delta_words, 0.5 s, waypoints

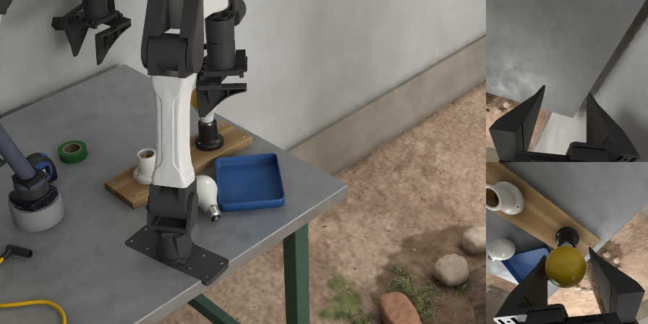R -133 854 1451, -2 100 -2, 1 2 100, 75. L -414 853 1692, -5 100 -4, -81 -2 59, 75. Camera 1771, -3 57 82, 100 6 0

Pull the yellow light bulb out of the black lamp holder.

R right 2 up 1 tipnear 1 cw 38 close 19 L right 0
